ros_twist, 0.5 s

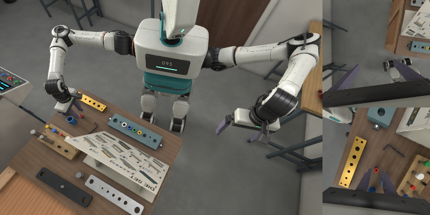R 355 -462 56, 0 0 -100, 100 -2 0, 37. L 407 330 298, 0 0 -100, 0 -100 0, 128. Base. Camera 678 58 910, -47 -6 -88, -19 98 4

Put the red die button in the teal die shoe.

right_twist: {linear: {x: 0.001, y: 0.002, z: -0.044}, angular: {x: 0.00, y: 0.00, z: 0.00}}
right_gripper: {position: 0.037}
left_twist: {linear: {x: 0.000, y: 0.000, z: 0.000}, angular: {x: 0.00, y: 0.00, z: 0.00}}
left_gripper: {position: 0.128}
cmd_vel: {linear: {x: 0.000, y: 0.000}, angular: {z: 0.000}}
